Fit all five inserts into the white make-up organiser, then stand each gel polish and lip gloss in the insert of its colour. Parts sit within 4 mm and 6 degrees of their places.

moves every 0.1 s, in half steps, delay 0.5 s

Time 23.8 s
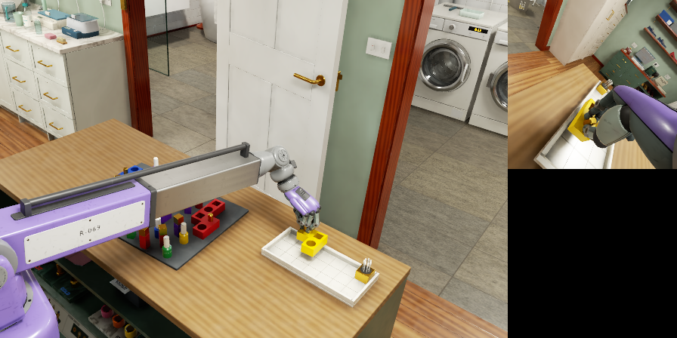C531 R553728542502600496585497447007t515537622i524559622m507559623r492529564l483530557e509676537

hold
R499498498
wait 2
R498500497499504503500
R496502498502506506500
R497506499502506506500
R496508498502506506500
R497516499501504504500
R500520500
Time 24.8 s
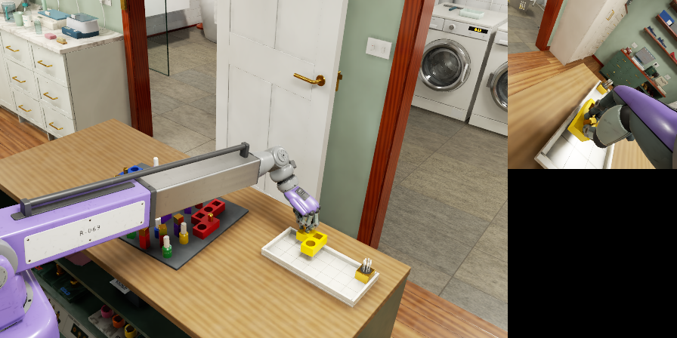C531 R552729542501600496585497447007t515537622i524559622m507559623r492529564l483530557e509676537

R503520501
R503512501
hold
hold
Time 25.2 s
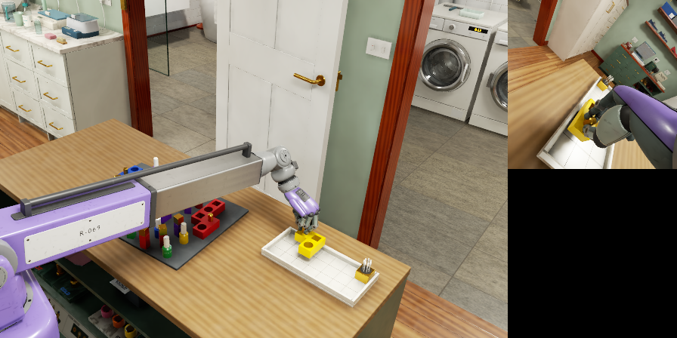C531 R551731542497600497582501443007t515537622i524559622m507559623r492529564l483530557e510677538

R499498498t502513495i498494498m499495498l501501500
hold
hold
Rt501506498i499496499m500497499r500500499l500500501
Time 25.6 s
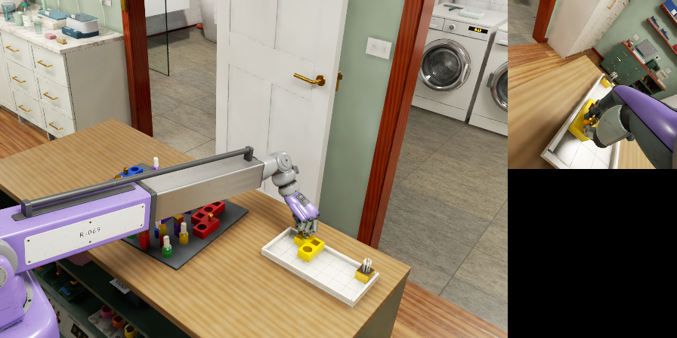C531 R552735542496600497582501443007t515537622i524559622m507559623r492529564l483530557e511680539

Rt500499500i500499500m501500500r500500501
Ri501500500
Rt500499500m500501500
Ri500501500r500500499
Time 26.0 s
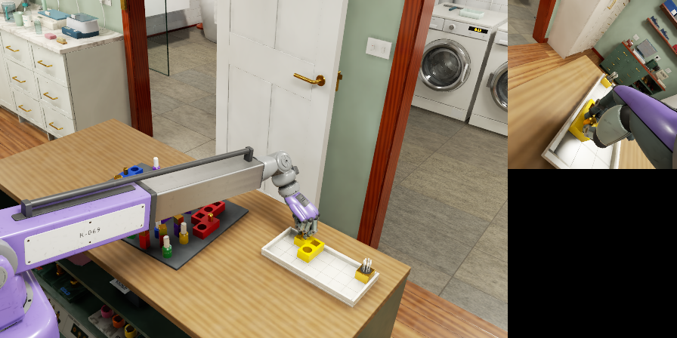C531 R552735543496600497582501443007t515537622i524560622m506559623r492529564l483531556e511680539

Rt500499500m500501500r500500499
Rt500495499i499505500m500505499r499500500
Rt500494500i499505501m500507499r499500506l500499505
Rt500496500m500504500r499501506l500500509
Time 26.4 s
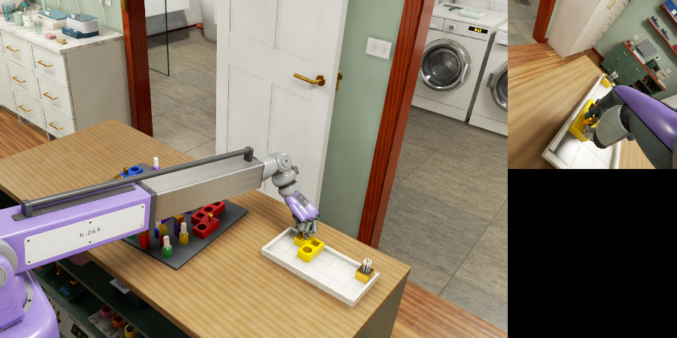C531 R552735543496600497582501443010t515535623i525561622m506560624r492529565l483531557e511680539

Ri500501500m500501500l500500506
Ri500499500m500499500r500501503l501500505
R501496497r500501503l500502507
R501494497m500499500r500501503
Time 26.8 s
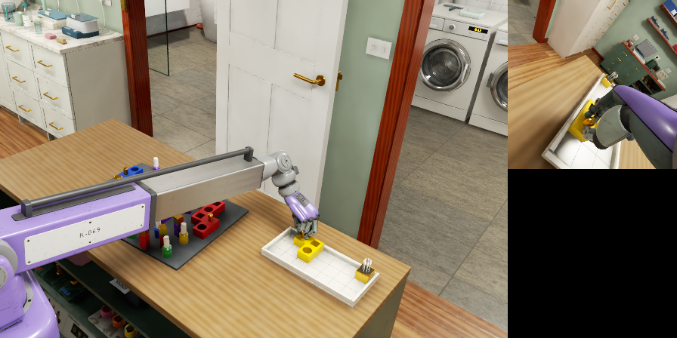C531 R552735543496600497582501443017t515532622i524564623m506564623r492529565l483531557e511680539

Rr500501503l500502504
R499496498r500500502l500501502
R499496498r500500502
Rl500500501
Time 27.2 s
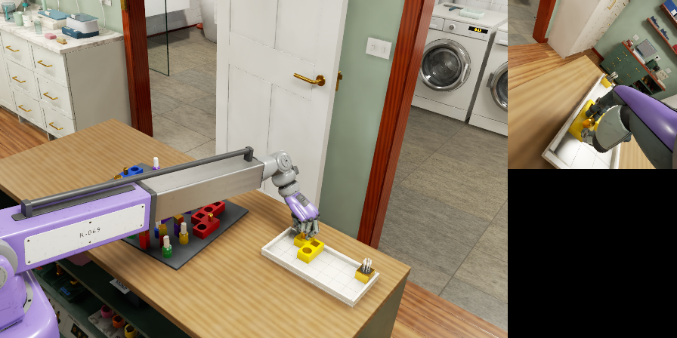C531 R552735543496600497582501443021t515530622i524566623m506566623r491530573l482530565e511680539

hold
R501492497l501500501
R501486497
R498472497
R499454498
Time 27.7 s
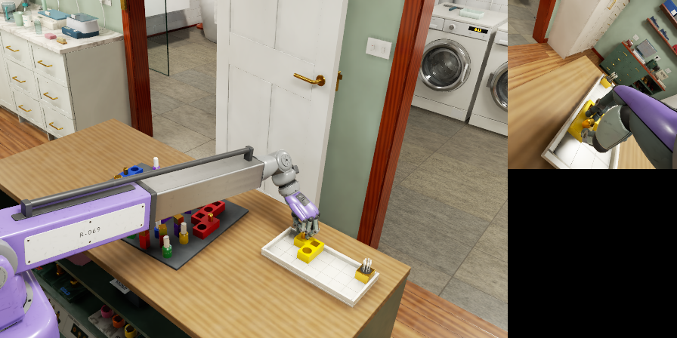C531 R552734543496600497582501443021t515530622i524565623m506566623r492531578l481532570e511680539

R499442498
R501440497
R501448497
R501466497
R499480498
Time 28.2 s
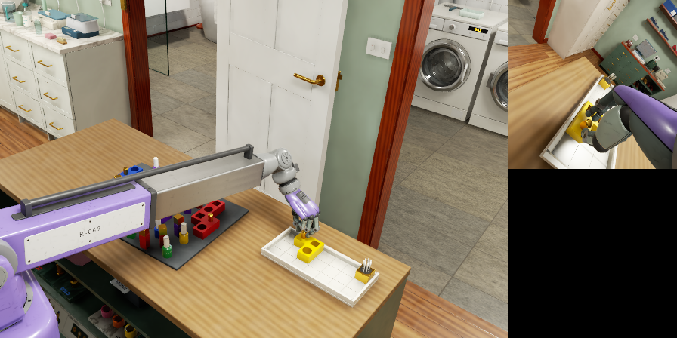C531 R552730542496600497582501443021t515530622i524565623m506566623r492532578l482532571e511675539

hold
hold
hold
B500497500
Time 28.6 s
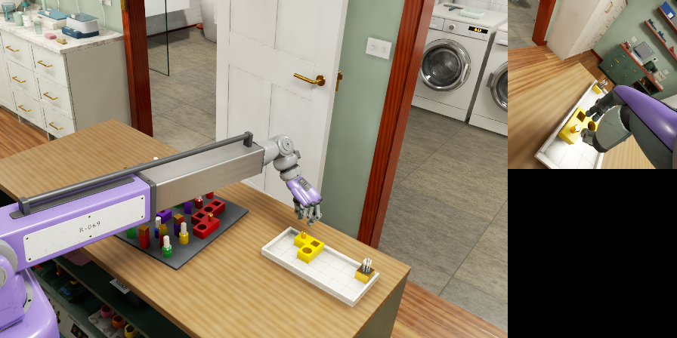C531 R552719542496600497582501443021t515530622i524565623m506566623r492532578l482532571e511666539

B500490500
B500484500
B500487500
hold
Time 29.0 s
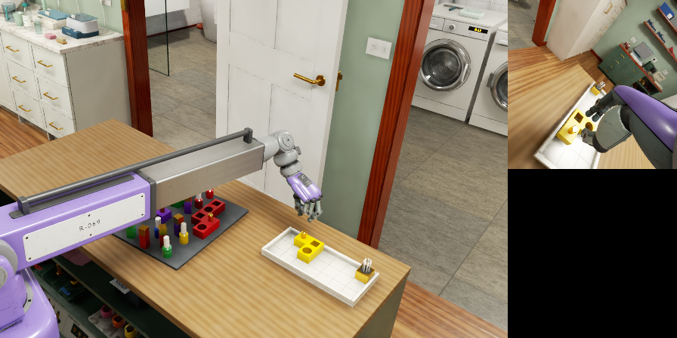C531 R552718543496600497582501443021t515530622i524565623m506566623r492532578l482532571e511665539

hold
hold
hold
hold
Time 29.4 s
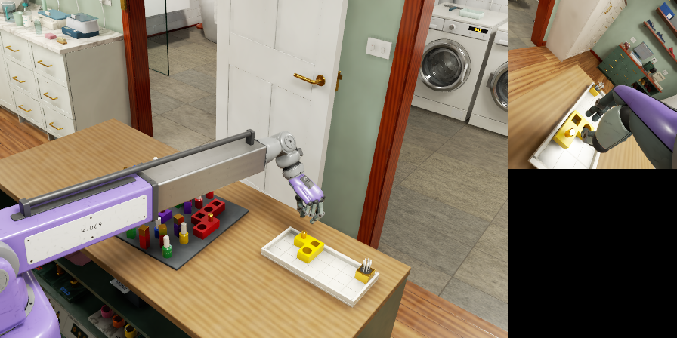C531 R555718539496600497582501443021t515530622i524565623m506566623r492532578l482532571e514665535

R494498502500494500500t500499500i500501500m500501500
R486498504500488500500i500502500
R476498511501480502500m500501500
R468498517503472501500m500501500
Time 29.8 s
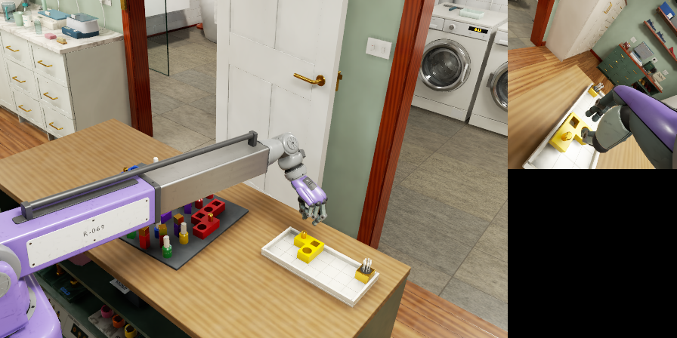C531 R555718539496600497582501443021t515530622i524565623m506566623r492532578l482532571e514665535

R460498519503466501500
R457498522503464501500
R457498522503462501500
R455500523503462501500
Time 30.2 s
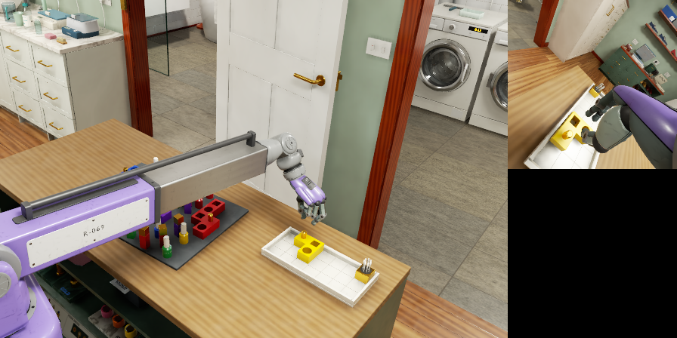C531 R553718540496600496585501448023t515529622i524567623m506566623r492532578l482532571e511665534

R455500523503462501500
R458498523503462501500
R458498523503462501500
R457498522503462501500
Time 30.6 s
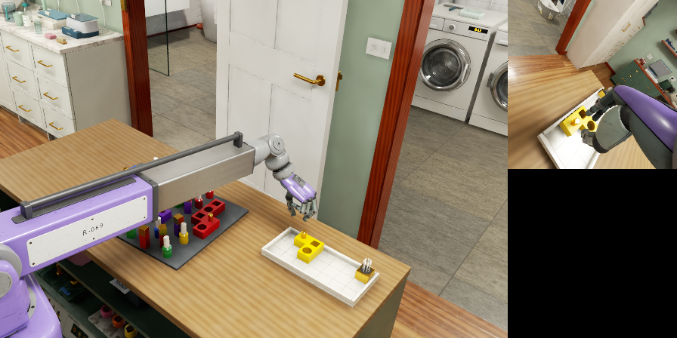C531 R545718544497600497596502471023t515529622i524567623m506567623r492532578l482532571e501665531

R455498523503462501500
R455498523503462501500
R457498522501462502500
R458498520501462502500
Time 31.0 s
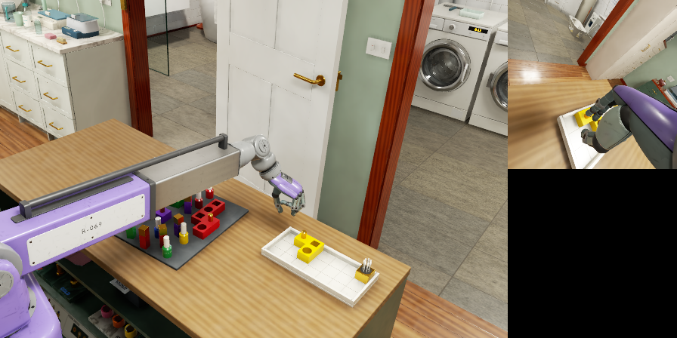C531 R536718550497600497600503498023t515529622i524567623m506567623r492532578l482532571e492665529

R457498522503462501500
R457498522503462501500
R457498522503462501500
R455498523503460501500
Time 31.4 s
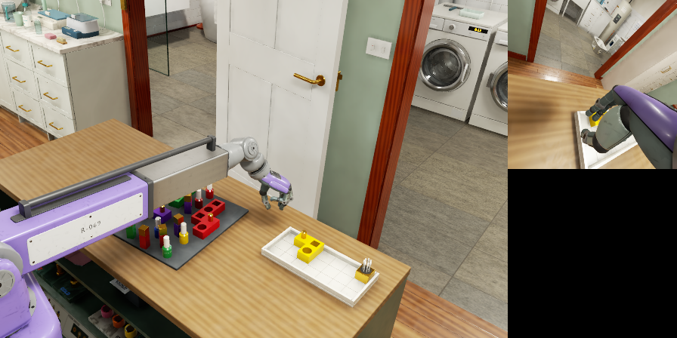C531 R527719555498600498597503526023t515529622i524567623m506567623r492532578l482532571e485665526

R455498523503460501500
R457500522501462502500
R457500522501462502500
R457498522501462502500
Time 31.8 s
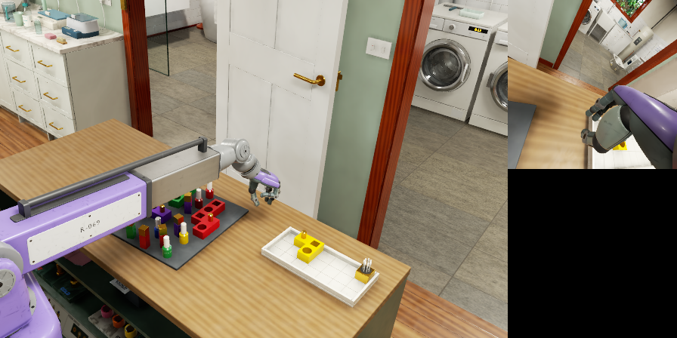C531 R518719560498600497586503551023t515529622i524567623m506567623r492532578l482532571e481666524

R457498522503462501500
R458498523503462501500
R458500523501462502500
R457500522501462502500
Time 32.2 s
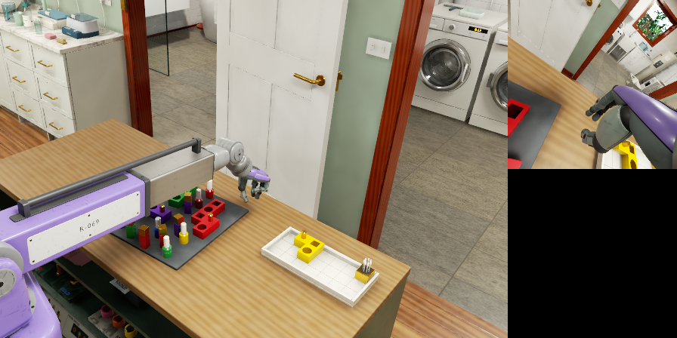C531 R509719566499600498568503573023t515529622i524567623m506567623r492532578l482532571e477666524

R457498522501462502500
R458498520501462502500
R457498522501462502500
R457498522503462501500
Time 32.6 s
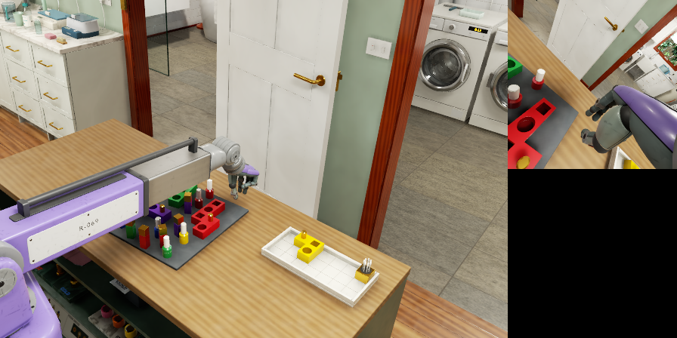C531 R500719571499600498545502589023t515529622i524567623m506567623r492532578l482532571e476666526

R457498522503462501500
R458498523501462502500
R458498523501462502500
R457498522501462502500
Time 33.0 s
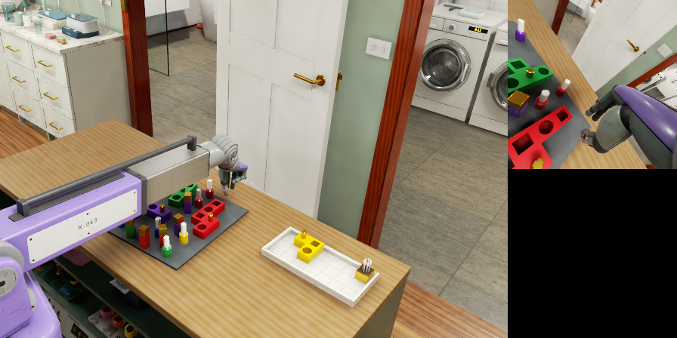C531 R491719576499600498519502598023t515529622i524567623m506567623r492532578l482532571e475666529

R457500522501462502500
R457498522501462502500
R458498523500462500500
R457498522500462500500
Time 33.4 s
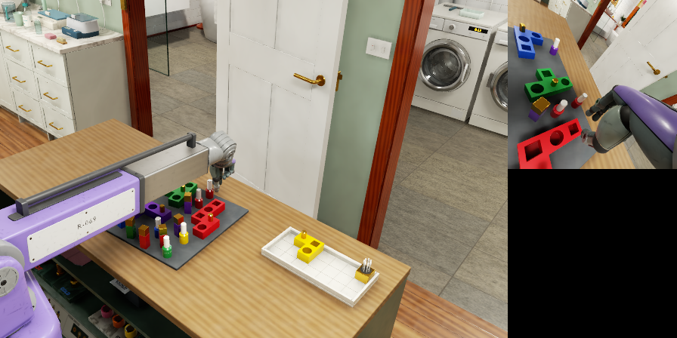C531 R481720582500600499491501600023t515529622i524567623m506567623r492532578l482532571e474667535

R457498522501462502500
R457498522501462502500
R458498523502462499500
R459498522502462499500
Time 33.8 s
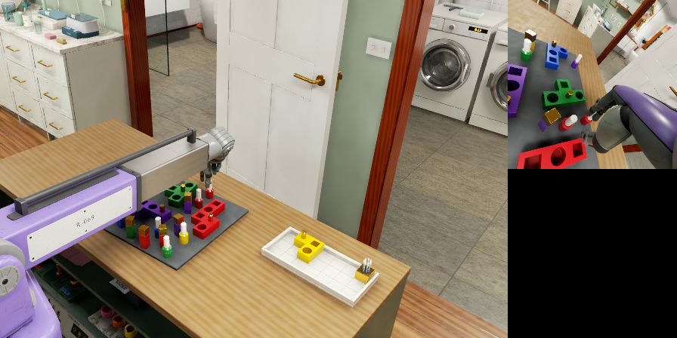C531 R472720587499600499464501593023t515529622i524567623m506567623r492532578l482532571e472667542

R460498519501464502500
R466498518501470502500
R476498511500480500500
R483498507500486500500
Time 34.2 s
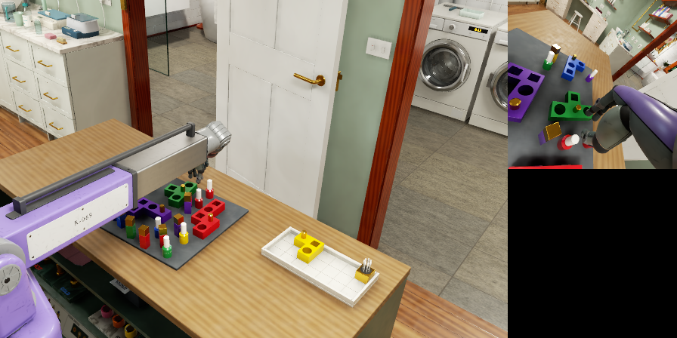C531 R463720592500600500439500579023t515529622i524567623m506567623r492532578l482532571e470667552

hold
hold
hold
hold
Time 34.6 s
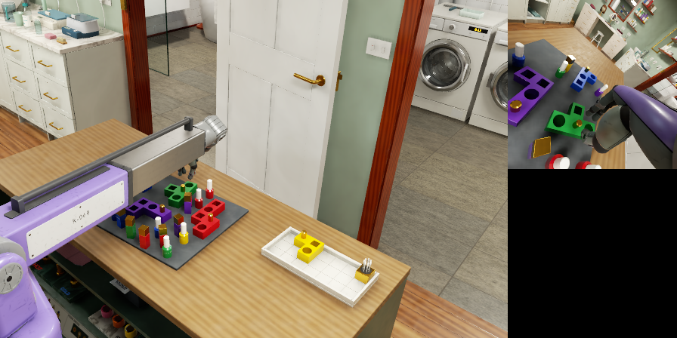C531 R456720597500600500422500563023t515529622i524567623m506567623r492532578l482532571e468668560

R499508498
R499520498
R499536498
R499548498
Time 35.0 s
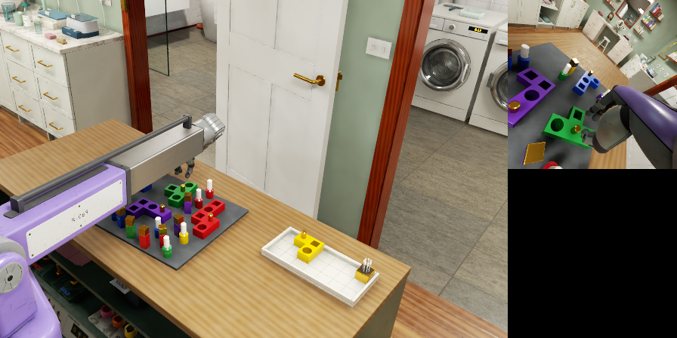C531 R454720597500600500419500559023t515529622i524567623m506567623r492532578l482532571e467668561

R500550500500500500500
R501542497
R501530497
R501520497500500500500
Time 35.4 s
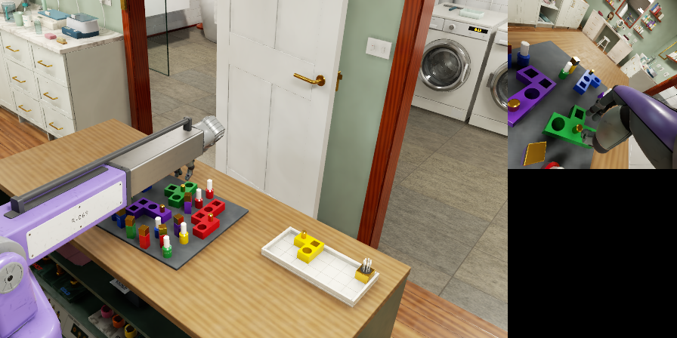C531 R454725597500600500419500559023t515529622i524567623m506567623r492532578l482532571e467672561

hold
hold
hold
Rt500504500i500492499m500497500
